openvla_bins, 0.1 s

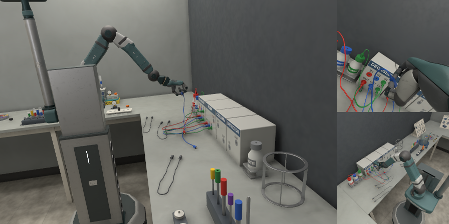R 96 -114 1546, 42 82 39, 90 -40 -15, 1, tips 20 35 105, 19 57 107, 7 44 63. Base. Camera 588, -8 -95 -30

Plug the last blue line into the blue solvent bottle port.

134 120 140 142 131 126 0 128 130 128 128 126 127 128 128 128 128 128 128
